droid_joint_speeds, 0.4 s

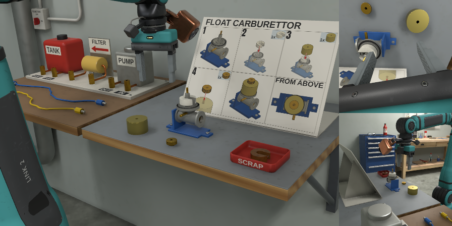R joints -21 -15 115 -1 80 -4, 475 153 953, 0 -1 -100, -42 91 -1, 74. Camera -188 -653 1231, 62 71 -34, 74 -67 -6

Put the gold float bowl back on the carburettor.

[-0.25, -0.04, 0.11, 0.00, -0.07, -1.15, 0.33]
